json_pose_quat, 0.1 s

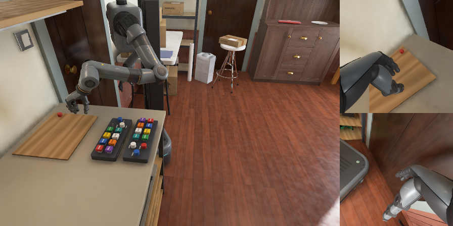R 28 -368 568, -25 1 -97, 97 0 -25, 96, tips 17 -13 122, 29 106 123, 6 107 125, -18 107 121. L 381 420 903, 0 0 -100, -84 54 0, 34, tips 16 -21 124, 26 -71 124, 6 -72 124, -13 -40 67. Base. Camera 271 1337 1468, -30 -76 -58, -93 36 1
{"right": {"position": [0.028, -0.368, 0.568], "rotation": [0.090, -0.701, -0.702, 0.086], "gripper": 0.096, "thumb": [0.017, -0.013, 0.122], "index": [0.029, 0.106, 0.123], "middle": [0.006, 0.107, 0.125], "ring": [-0.018, 0.107, 0.121]}, "left": {"position": [0.381, 0.420, 0.903], "rotation": [0.002, -0.479, 0.878, 0.001], "gripper": 0.034, "thumb": [0.016, -0.021, 0.124], "index": [0.026, -0.071, 0.124], "middle": [0.006, -0.072, 0.124], "ring": [-0.013, -0.040, 0.067]}, "base": [0.000, 0.000, 0.000]}

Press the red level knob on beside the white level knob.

{"left": {"position": [0.422, 0.383, 0.901], "rotation": [0.004, -0.469, 0.883, -0.003], "thumb": [0.016, -0.022, 0.123], "index": [0.026, -0.071, 0.125], "ring": [-0.013, -0.040, 0.066]}}
